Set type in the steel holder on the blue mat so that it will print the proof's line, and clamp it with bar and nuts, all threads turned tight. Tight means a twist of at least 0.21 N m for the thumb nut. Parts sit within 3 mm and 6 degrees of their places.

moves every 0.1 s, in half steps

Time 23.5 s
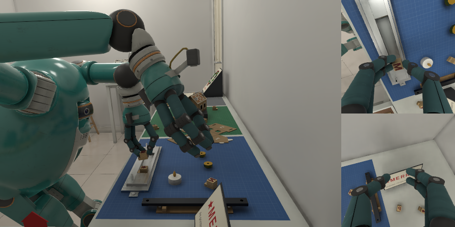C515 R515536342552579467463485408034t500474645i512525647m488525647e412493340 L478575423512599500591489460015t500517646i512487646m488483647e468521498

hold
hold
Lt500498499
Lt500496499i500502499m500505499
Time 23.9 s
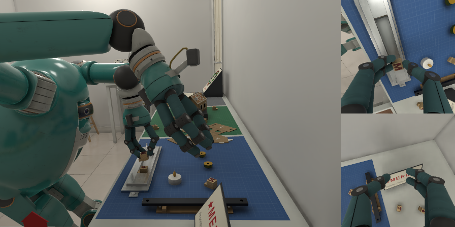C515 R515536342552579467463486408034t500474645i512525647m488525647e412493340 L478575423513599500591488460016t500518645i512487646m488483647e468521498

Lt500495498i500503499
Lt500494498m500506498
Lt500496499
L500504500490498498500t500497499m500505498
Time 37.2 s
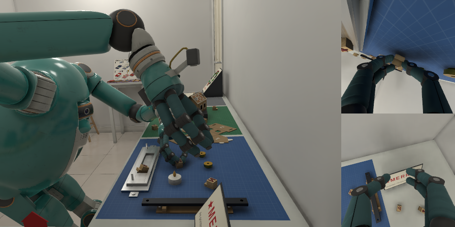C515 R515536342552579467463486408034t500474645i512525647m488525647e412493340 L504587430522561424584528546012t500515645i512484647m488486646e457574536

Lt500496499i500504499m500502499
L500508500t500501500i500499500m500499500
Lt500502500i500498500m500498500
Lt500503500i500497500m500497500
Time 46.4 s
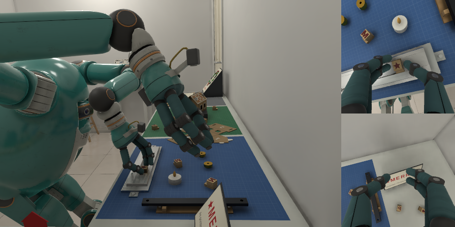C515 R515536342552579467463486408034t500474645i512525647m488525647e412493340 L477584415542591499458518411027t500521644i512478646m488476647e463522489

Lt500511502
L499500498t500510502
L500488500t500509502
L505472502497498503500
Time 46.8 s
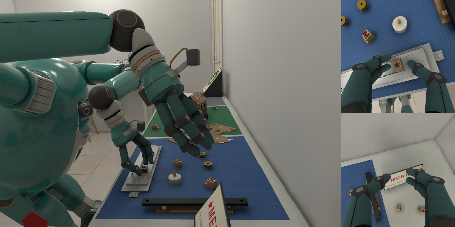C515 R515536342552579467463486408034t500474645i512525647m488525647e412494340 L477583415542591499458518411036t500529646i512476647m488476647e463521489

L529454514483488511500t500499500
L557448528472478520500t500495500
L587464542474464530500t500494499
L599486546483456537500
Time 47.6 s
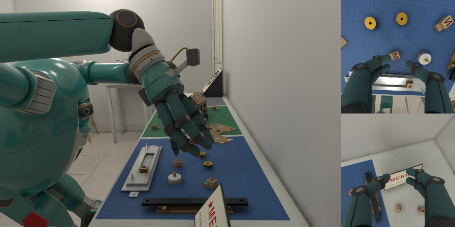C515 R515536342552579467463486408034t500474645i512525647m488525647e412493340 L504576428505600497498497400032t500525645i512476647m488476647e467521497

L518524508507490517500
L508516503
L503504501503498501500
hold
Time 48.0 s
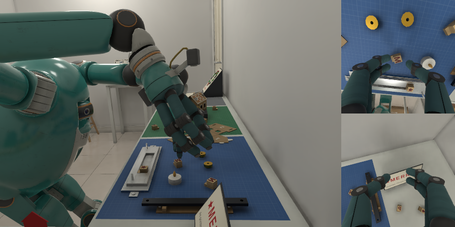C515 R515536342552579467463486408034t500474645i512525647m488525647e412494340 L505578429499600500502500400032t500525645i512476647m488476647e464522491

hold
hold
L500510500502500499500
L501520502504500498500
L500530500504500500500
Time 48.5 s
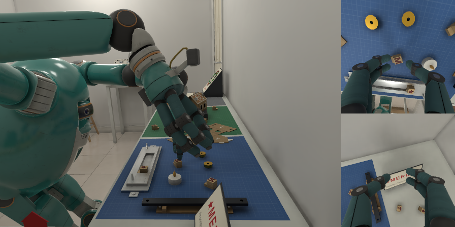C515 R515536342552579467463486408034t500474645i512525647m488525647e412494340 L505580429500600502502502400032t500525645i512476647m488476647e464523490

L500532500504500500500
L500530500
L501522502
hold
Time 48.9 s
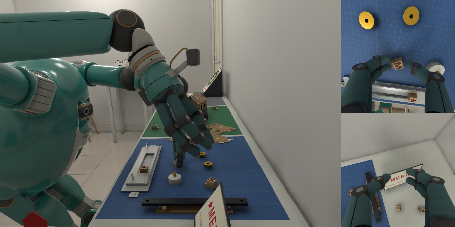C515 R515536342552579467463486408034t500474645i512525647m488525647e412494340 L505586429500600504502504400032t500525645i512476647m488476647e462525488

L500502500
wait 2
Lt500495500i500505500m500505500
hold
Lt500495500i500506500m500506500
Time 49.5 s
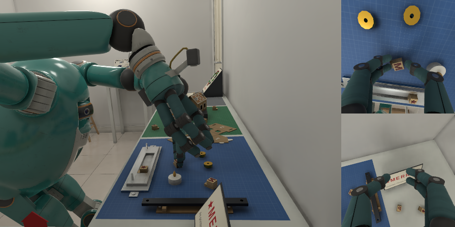C515 R515536342552579467463486408034t500474645i512525647m488525647e412493340 L505587429500600504502504400028t500523645i512478647m488478647e462526488

Lt500495500i500505500m500506500
Lt500499500i500502500m500502500
Lt500495499i500504499m500504499
Lt500492498i500506498m500506498
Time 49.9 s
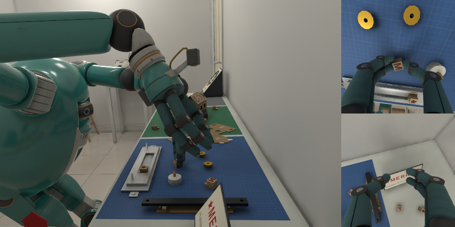C515 R515536342552579467463486408034t500474645i512525647m488525647e412493340 L505587429500600503502503400019t500519645i512483647m488483647e462526488

Lt500492497i500506498m500507498
L500492500500498500500t500493497i500505498m500508497
L500478500499496498500t500494498i500503499
L493464499496488495500t500495499i500501500
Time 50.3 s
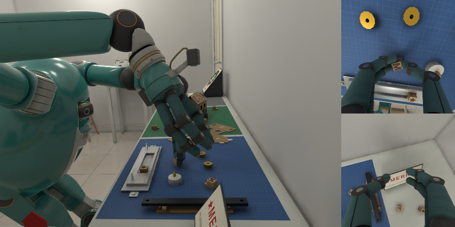C515 R515536342552579467463486408034t500474645i512525647m488525647e412493340 L505585429500600503503503400012t500515644i512489645m488483647e463524489

L485456500489472489500t500496499
L476454499485458485500t500496499m500507498
L459460495481442486500t500497499i500499501m500506499e529502559
L442470489479428491500t500498499i500498501m500505499
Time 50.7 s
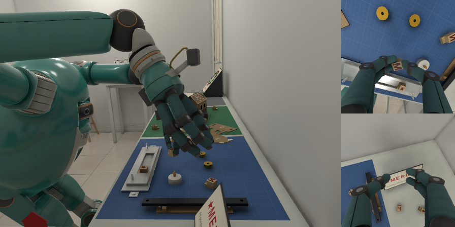C515 R515536342552579467463486408034t500474645i512525647m488525647e412493340 L500575428511599495532492406013t500516645i512489645m488483647e469523501

L430484488483418496500t500499500i500498501m500504499
L427494485490418502500t500499500i500498501
L430502483497426508500t500499500i500498501
L437506485501436508500t500499500m500503499
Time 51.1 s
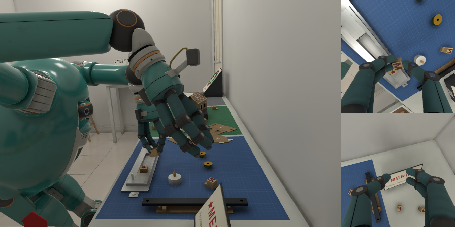C515 R515536342552579467463486408034t500474645i512525647m488525647e412493340 L485573425515599494578485439015t500517646i512487646m488483647e469525502

L452510489504454505500i500498500
L469512493503472503500
L486510497502486504500t500499499m500502499
L496504500501496502500
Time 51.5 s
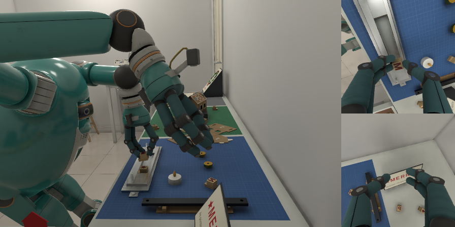C515 R515536342552579467463486408034t500474645i512525647m488525647e412493340 L478575424513599499591488460016t500518646i512486646m488483647e467526498

hold
Lt500497499i500501500m500504499
Lt500494498i500504499m500506498
Lt500492497i500505498m500508497
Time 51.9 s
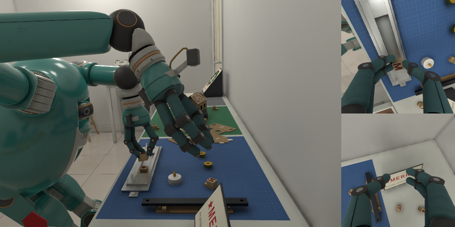C515 R515536342552579467463486408034t500474645i512525647m488525647e412493340 L478575424513599499591488460015t500517645i512487646m488483647e467526498

Lt500493498m500507498
Lt500495498i500501499m500506498
Lt500496499i500499500
L502508499500502500500t500497499i500498501m500505498
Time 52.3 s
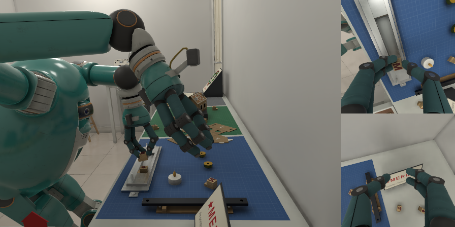C515 R515536342552579467463486408034t500474645i512525647m488525647e412493340 L478575424513599499591488459012t500516645i512490644m488483647e467526498

L502516499503504501500
L501522497t500497499
L499524498m500506498
L499524498
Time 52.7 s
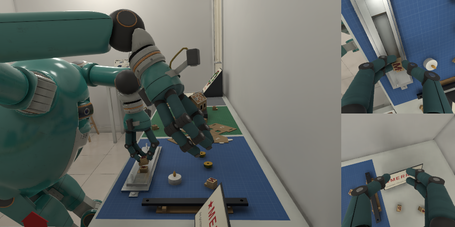C515 R515536342552579467463486408034t500474645i512525647m488525647e412493340 L478579423512599500590489458013t500516645i512488645m488483647e467528497

L499520498t500498499
L497512499
L496506500t500497499
L500504500500502511500t500495499i500501500
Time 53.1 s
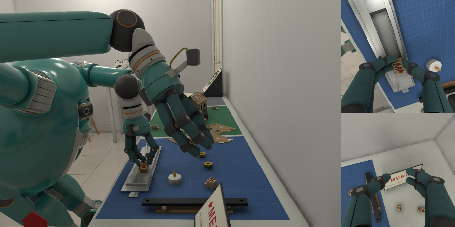C515 R515536342552579467463486408034t500474645i512525647m488525647e412493340 L477582423512599500590489458014t500517645i512488645m488483647e467529497

L506506500502502521500m500507498
L507508497503500523500t500494498
L505508496501500517500t500496499m500505499
L503506497499500509500t500497499i500499500m500504499
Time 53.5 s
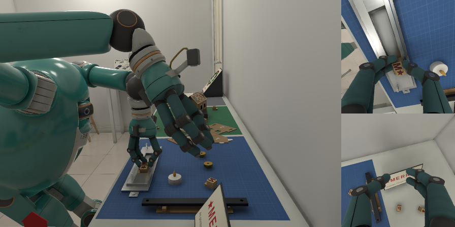C515 R515536342552579467463486408034t500474645i512525647m488525647e412493340 L478584423498600501590502457013t500516645i512489645m488483647e465530495

L501504497t500499499i500498500
Lt500499500i500497501m500504499
hold
Lt500497499i500500501m500506498
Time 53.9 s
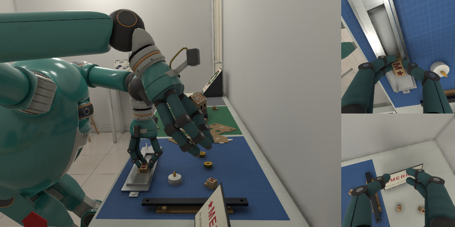C515 R515536342552579467463486408034t500474645i512525647m488525647e412493340 L478584422497600501590503457015t500517645i512487646m488483647e465531494

Lt500498499i500501500m500505499
Li500500499m500503499
Lt500499500i500499500m500501500
Lt500501500m500499500
